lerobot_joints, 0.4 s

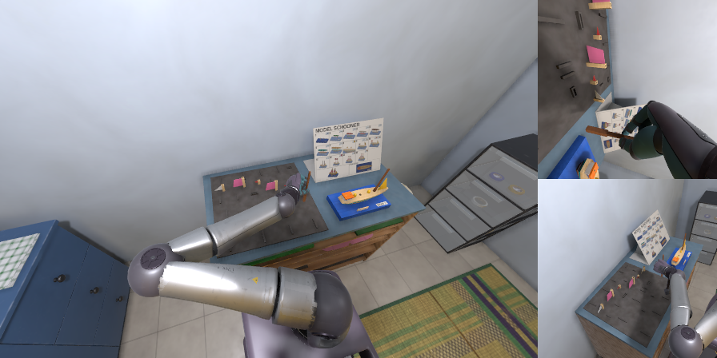R joints -66 80 -82 135 147 28 -132, 470 -153 198, 8 -82 -57, 100 7 4, 0, tips 15 39 125, 16 55 126, 7 46 62, -10 43 55, -22 42 50. Torso joints 726. Base. Head -16 47. Camera 35 134 812, 64 -19 -74, -27 -96 0
{"j1.pos": -65.9, "j2.pos": 80.0, "j3.pos": -82.4, "j4.pos": 134.9, "j5.pos": 146.7, "j6.pos": 27.6, "j7.pos": -131.7, "grip.pos": 0, "thumb_x.pos": 15.0, "thumb_y.pos": 38.7, "thumb_z.pos": 124.6, "index_x.pos": 16.0, "index_y.pos": 55.2, "index_z.pos": 126.1, "middle_x.pos": 6.8, "middle_y.pos": 45.5, "middle_z.pos": 62.5, "ring_x.pos": -10.1, "ring_y.pos": 42.6, "ring_z.pos": 55.5, "little_x.pos": -22.0, "little_y.pos": 41.6, "little_z.pos": 50.4, "t1.pos": 725.8, "forward.pos": 0.0, "left.pos": 0.0, "turn_left.pos": 0.0, "pan.pos": -15.9, "tilt.pos": 47.4}

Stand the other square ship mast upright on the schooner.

{"j1.pos": -47.4, "j2.pos": 81.5, "j3.pos": -87.2, "j4.pos": 133.3, "j5.pos": 147.4, "j6.pos": 44.5, "j7.pos": -139.4, "grip.pos": 0, "thumb_x.pos": 17.0, "thumb_y.pos": 52.5, "thumb_z.pos": 119.9, "index_x.pos": 18.2, "index_y.pos": 40.9, "index_z.pos": 120.7, "middle_x.pos": 6.8, "middle_y.pos": 45.5, "middle_z.pos": 62.3, "ring_x.pos": -10.6, "ring_y.pos": 42.1, "ring_z.pos": 55.8, "little_x.pos": -21.4, "little_y.pos": 41.1, "little_z.pos": 50.8, "t1.pos": 725.6, "forward.pos": 0.0, "left.pos": 0.0, "turn_left.pos": 0.0, "pan.pos": -15.9, "tilt.pos": 47.4}
